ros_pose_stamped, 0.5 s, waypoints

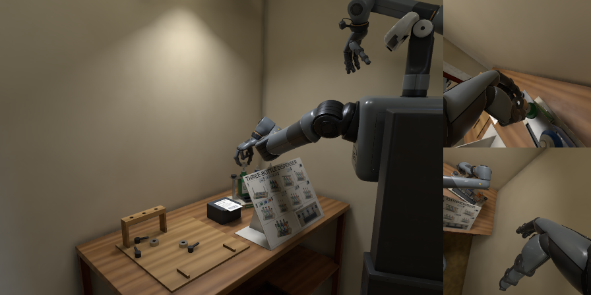R 387 116 690, -7 -39 -92, 89 39 -23, 96, tips 17 -13 122, 29 106 123, 6 107 125, -18 107 121. L 524 604 220, -1 0 -100, 49 -87 -1, 29, tips 17 -25 123, 26 -70 125, 6 -71 125, -14 -43 57. Base. Camera -967 268 653, 93 29 -23, 29 -96 -1
right_pose: {position: {x: 0.3874, y: 0.1164, z: 0.6903}, orientation: {x: 0.519, y: 0.830, z: -0.188, w: 0.078}}
right_gripper: {position: 0.0960}
right_thumb: {thumb_x: 0.0168, thumb_y: -0.0128, thumb_z: 0.1219}
right_index: {index_x: 0.0291, index_y: 0.1060, index_z: 0.1235}
right_middle: {middle_x: 0.0056, middle_y: 0.1070, middle_z: 0.1246}
right_ring: {ring_x: -0.0180, ring_y: 0.1068, ring_z: 0.1211}
left_pose: {position: {x: 0.5243, y: 0.6045, z: 0.2195}, orientation: {x: -0.967, y: -0.255, z: 0.003, w: 0.003}}
left_gripper: {position: 0.0286}
left_thumb: {thumb_x: 0.0171, thumb_y: -0.0250, thumb_z: 0.1234}
left_index: {index_x: 0.0256, index_y: -0.0696, index_z: 0.1245}
left_middle: {middle_x: 0.0056, middle_y: -0.0705, middle_z: 0.1245}
left_ring: {ring_x: -0.0135, ring_y: -0.0426, ring_z: 0.0566}
base: {forward: 0.0000, left: 0.0000, turn_left: 0.000}

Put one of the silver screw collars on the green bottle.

right_pose: {position: {x: 0.3870, y: 0.1168, z: 0.6905}, orientation: {x: 0.519, y: 0.830, z: -0.188, w: 0.078}}
right_thumb: {thumb_x: 0.0168, thumb_y: -0.0127, thumb_z: 0.1219}
right_index: {index_x: 0.0291, index_y: 0.1059, index_z: 0.1235}
left_pose: {position: {x: 0.5248, y: 0.6046, z: 0.1893}, orientation: {x: -0.967, y: -0.255, z: 0.003, w: 0.003}}
left_gripper: {position: 0.0137}
left_thumb: {thumb_x: 0.0179, thumb_y: -0.0344, thumb_z: 0.1214}
left_index: {index_x: 0.0256, index_y: -0.0665, index_z: 0.1242}
left_middle: {middle_x: 0.0056, middle_y: -0.0655, middle_z: 0.1231}
left_ring: {ring_x: -0.0134, ring_y: -0.0425, ring_z: 0.0567}
base: {forward: 0.0000, left: 0.0000, turn_left: -0.001}
